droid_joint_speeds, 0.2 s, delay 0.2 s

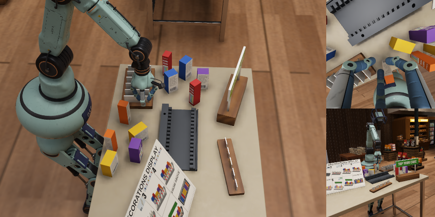R joints 12 5 125 -4 42 138, 347 -92 159, 0 -7 -100, -84 -54 4, 28, tips 0 -22 147, 19 11 146, -19 11 147. Torso joints 281. Base. Camera 537 -1206 1389, -7 65 -75, 100 7 -2

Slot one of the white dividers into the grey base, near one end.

[-0.51, 0.01, 0.40, 0.09, -0.40, 0.44, 0.80, 0.000, 0.000, 0.000, 0.000, 0.000, 0.000, 0.000, 0.000, 0.000, 0.000, 0.000, 0.000, 0.00]
